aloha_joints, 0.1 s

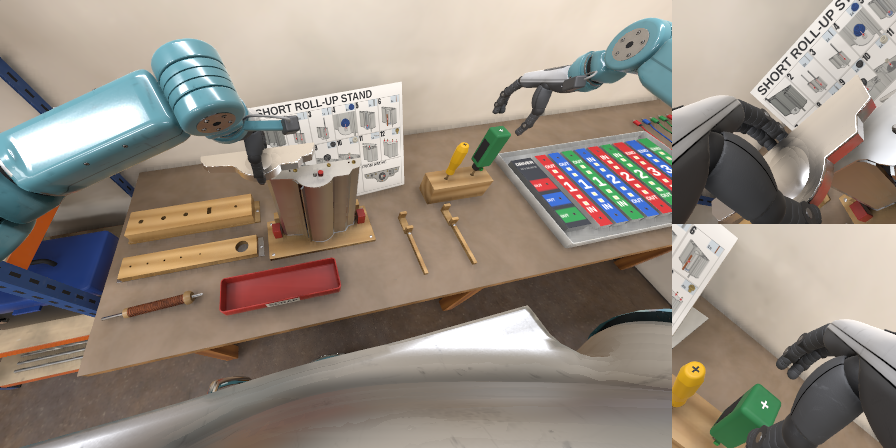R joints 70 74 -61 69 93 -53 -9, 540 -553 264, 4 9 -100, 100 0 4, 66, tips 15 6 124, 24 87 125, 6 87 125. L joints 82 21 -75 107 45 -96 75, 502 39 290, 0 0 -100, -100 3 0, 66, tips 15 -6 124, 24 -88 125, 6 -88 125. Torso joints 360. Base. Camera 119 -17 623, 53 -13 -84, -24 -97 0
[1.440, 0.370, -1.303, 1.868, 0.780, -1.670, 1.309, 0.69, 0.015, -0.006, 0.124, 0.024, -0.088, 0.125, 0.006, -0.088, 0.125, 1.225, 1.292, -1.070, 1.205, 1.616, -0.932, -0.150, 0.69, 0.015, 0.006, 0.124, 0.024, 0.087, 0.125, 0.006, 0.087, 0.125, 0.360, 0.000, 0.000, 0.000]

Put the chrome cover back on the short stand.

[1.444, 0.232, -1.320, 1.786, 0.750, -1.698, 1.354, 0.54, 0.017, -0.024, 0.123, 0.023, -0.078, 0.125, 0.006, -0.079, 0.124, 1.225, 1.292, -1.070, 1.204, 1.618, -0.932, -0.150, 0.69, 0.015, 0.006, 0.124, 0.024, 0.088, 0.125, 0.006, 0.087, 0.125, 0.360, 0.000, 0.000, 0.000]
